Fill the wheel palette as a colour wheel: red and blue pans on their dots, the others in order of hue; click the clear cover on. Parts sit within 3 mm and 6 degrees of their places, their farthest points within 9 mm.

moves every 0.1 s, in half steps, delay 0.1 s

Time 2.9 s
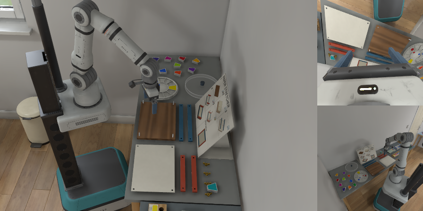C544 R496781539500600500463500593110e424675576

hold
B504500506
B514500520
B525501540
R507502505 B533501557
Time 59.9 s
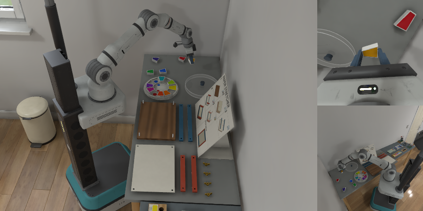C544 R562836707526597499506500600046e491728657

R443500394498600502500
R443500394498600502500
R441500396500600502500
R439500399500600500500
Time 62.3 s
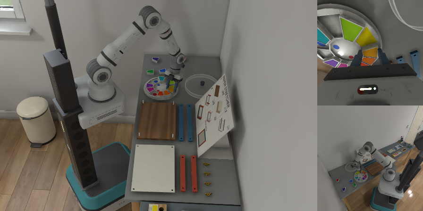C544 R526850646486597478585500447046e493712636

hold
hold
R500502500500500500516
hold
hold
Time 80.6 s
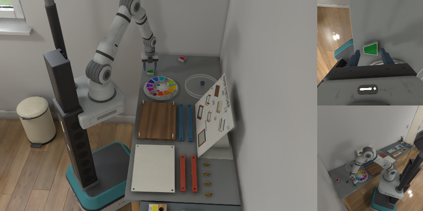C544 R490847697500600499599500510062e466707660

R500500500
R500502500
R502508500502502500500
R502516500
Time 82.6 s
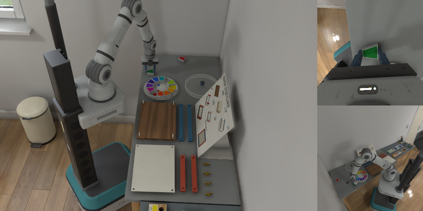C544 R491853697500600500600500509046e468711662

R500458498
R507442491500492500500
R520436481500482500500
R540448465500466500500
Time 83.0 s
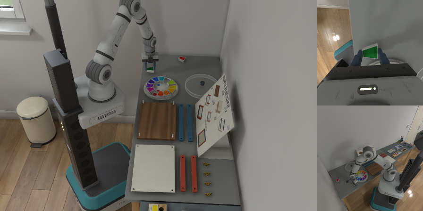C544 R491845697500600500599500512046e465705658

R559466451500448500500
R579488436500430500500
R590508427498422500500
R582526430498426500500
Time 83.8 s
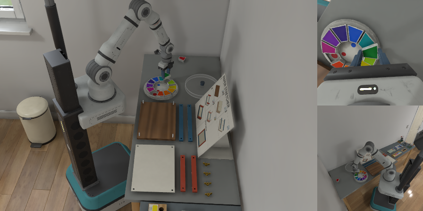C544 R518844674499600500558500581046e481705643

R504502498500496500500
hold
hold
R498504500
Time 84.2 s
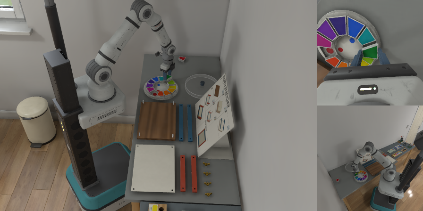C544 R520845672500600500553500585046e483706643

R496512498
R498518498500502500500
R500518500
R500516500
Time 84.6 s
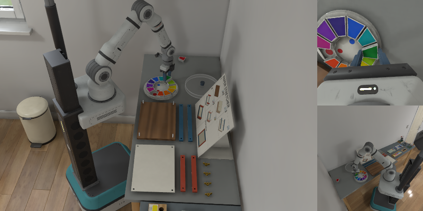C544 R520847672499600500554500584046e484707643

R500514500
R500512500
R500508500
hold
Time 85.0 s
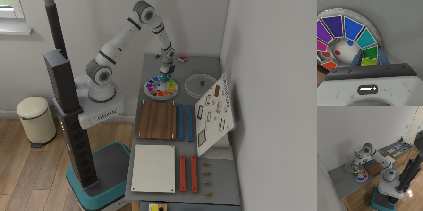C544 R520851672499600500554500584046e485710645

hold
R500500500500500500516
hold
hold
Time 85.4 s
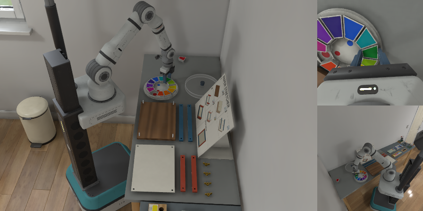C544 R520851672499600500554500584046e485710645

hold
hold
hold
R500496500
R500484500
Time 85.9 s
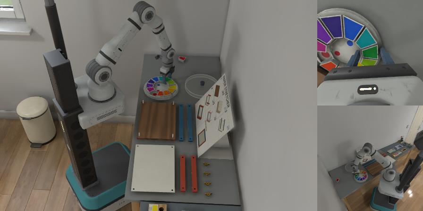C544 R520851672500600500554500584062e485710645

R500470502500498500500
R503458512500490500500
R509454525500480500500
R522462552500462500500
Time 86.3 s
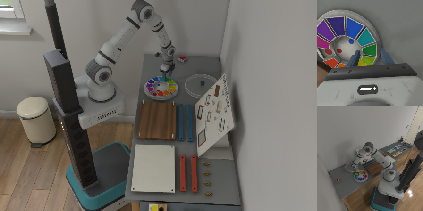C544 R520845673500600500551500586062e483706643

R533474577500444500500
R544488601500426500500
R550496617500414498500
R553500625500408498500
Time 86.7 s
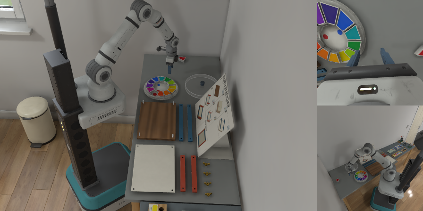C544 R527839689499600500513500599062e482710649

R553500627500406500500
R553506627500406500500
R551516625502410500500
R547528609502420500500
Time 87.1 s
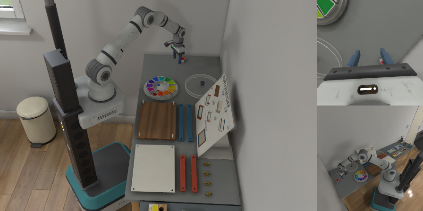C544 R539840717500600499446501584062e486728662

R539536588502434498500
R527532561502454498500
R516522536502472500500
R508510517502488500500
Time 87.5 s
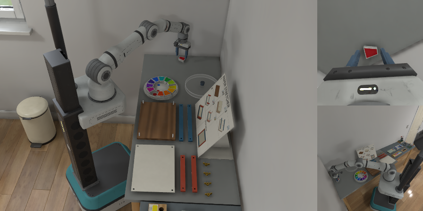C544 R547846736500600499412500548062e490754671

hold
hold
hold
R500508500502500500500
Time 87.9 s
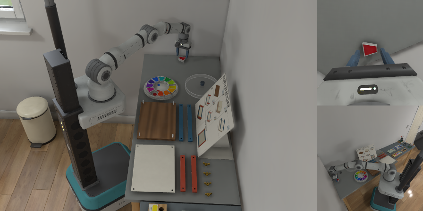C544 R548848738500600500410500543062e490760672

R500518500
R500522500
R500520500
R500514500
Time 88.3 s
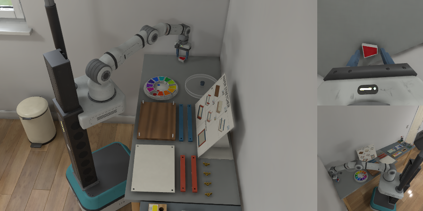C544 R548851738500600500410500543062e490761672

R500510500
hold
hold
hold
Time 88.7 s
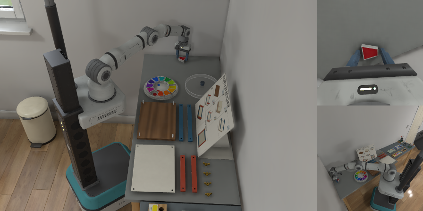C544 R548853738500600500410500543062e490763672

hold
hold
R498500500500500500479
hold
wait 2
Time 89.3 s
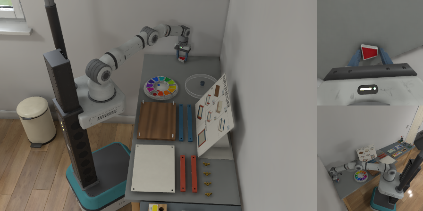C544 R548853738500600500410500543052e490763672

hold
hold
R500488498
R502466498500500500492
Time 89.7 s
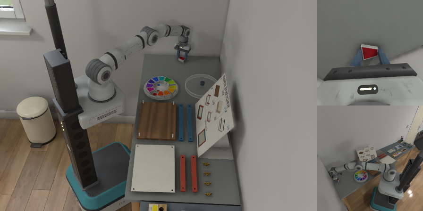C544 R548853738500600500410500543046e490763672

R499446494500502500500
R492434483500508500500
R482438464500518500500
R471452441500530500500
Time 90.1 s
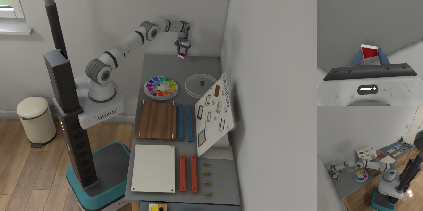C544 R547842736500600501412500547046e489753671

R460472418498540500500
R449488397498550500500
R444496386500554500500
R442500382500556502500
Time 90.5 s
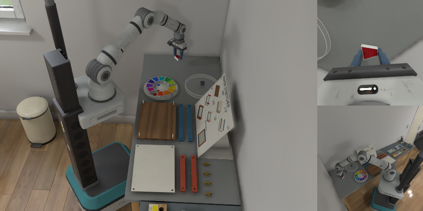C544 R538837717501600501432500573046e485727662

R440502382498558502500
R442502382498558502500
R442500382498556502500
R442500382498556502500
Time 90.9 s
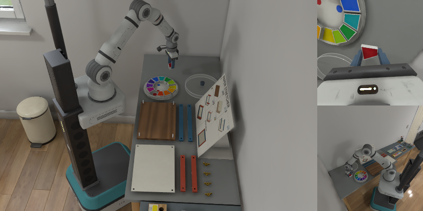C544 R525837692501600501469500595046e480709650

R442502384498558500500
R442502384498558500500
R442504384498556502500
R444510384500556502500
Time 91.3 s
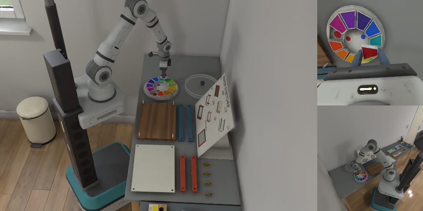C544 R512837666501600500512500599046e476698639

R447520394500552500500
R455532409498544500500
R466532432498534500500
R479524456498522500500
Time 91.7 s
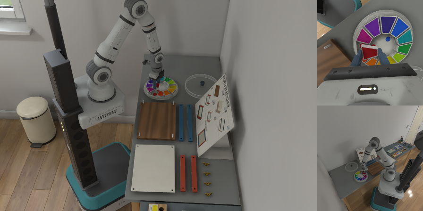C544 R502842645500600500547500589046e476694630

R489514477500510500500
R495506491500504500500
hold
hold
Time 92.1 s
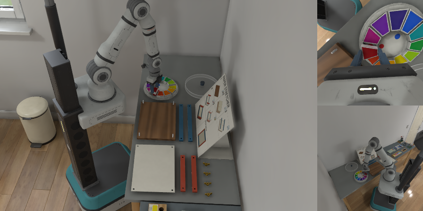C544 R499845640501600500553500585046e479695628

hold
R502506502
R502512502500498500500
R500516502
R500518500
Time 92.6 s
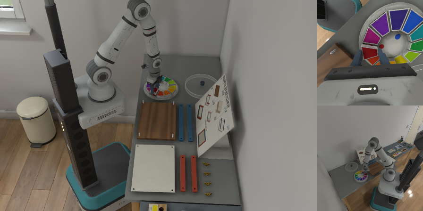C544 R500846640500600500553500585046e480696629

R500518500
R500516500
R500510500
R500506500
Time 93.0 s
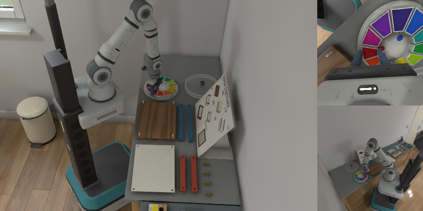C544 R500850640500600500553500585046e483700631

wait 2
R500500500
hold
R500500500500500500512
hold
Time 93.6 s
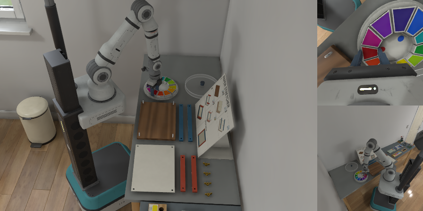C544 R500851640500600500553500585046e484700631

hold
hold
R500498500
R498484500
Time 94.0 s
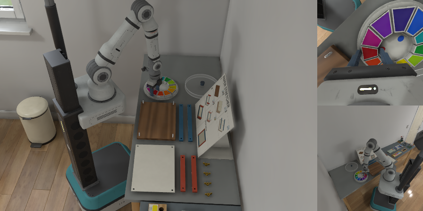C544 R500851640501600500553500585058e484700631

R500470500
R510460503
R525456507
R552464514
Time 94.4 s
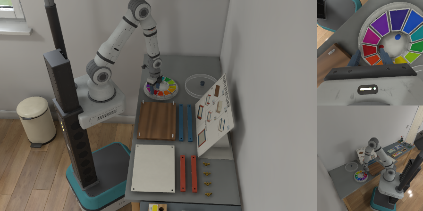C544 R500845641501600500553500585058e480696629

R577474519
R600488526
R617496532
R625500533
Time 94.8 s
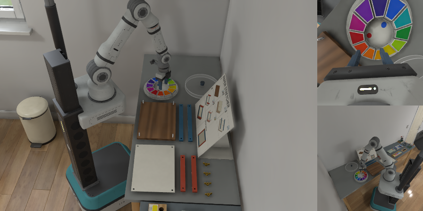C544 R516839645500600500553500585058e481696627

R625500533
R625498533500500500500
R625498533
R625500533502500500500
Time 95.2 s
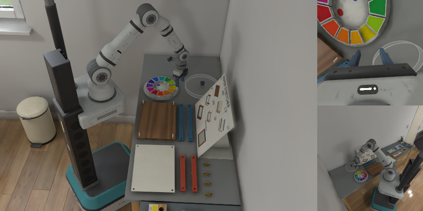C544 R543839652500600499553501585058e492706628

R621502534
R606506530
R587508524
R560504517
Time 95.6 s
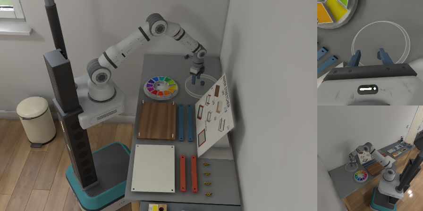C544 R569840659499600500553501585058e503722631

R535502510
R517502504
hold
hold
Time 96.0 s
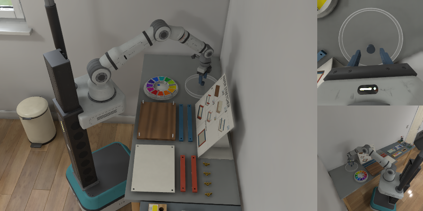C544 R578841661499600500553500585058e508730632

hold
R498512502500500500490
R500524502
R500532500
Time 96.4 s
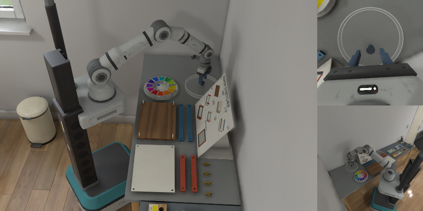C544 R578843662500600500553500585058e508730632

R500528500
R498522500
R500514500
R500508500
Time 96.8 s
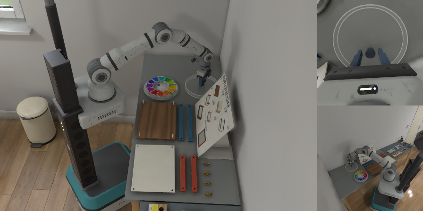C544 R578849662500600500553500585048e509734633

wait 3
R500498500500500500460
R500498500500500500460
R500500500500500500460
hold
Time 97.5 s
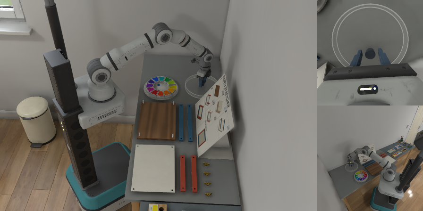C544 R578849662500600500553500585048e510735633

R500500498500500500461
hold
hold
hold
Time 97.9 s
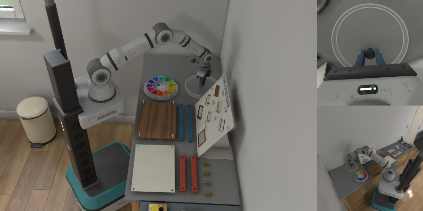C544 R578849662500600500553500585029e510735633

R498490500
R498476500
R492462501
R482454498
R459456497
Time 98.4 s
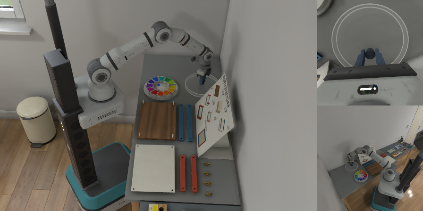C544 R578845662500600500553500585029e508731632

R433466494
R407478493
R384490492
R372498489
